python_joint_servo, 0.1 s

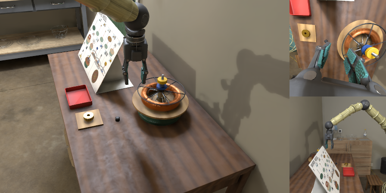R joints 132 6 4 73 -7 -58 130, 910 -259 198, 1 0 -100, 79 -61 0, 52. Torso joints 582. Camera 360 -819 697, 59 54 -60, 70 -72 4
arm.servo_j([2.300, 0.099, 0.062, 1.281, -0.127, -1.017, 2.264])
arm.gripper.move(0.052)
torso.move(0.582)

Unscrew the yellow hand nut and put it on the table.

arm.servo_j([2.242, 0.100, 0.044, 1.112, -0.103, -1.125, 2.302])
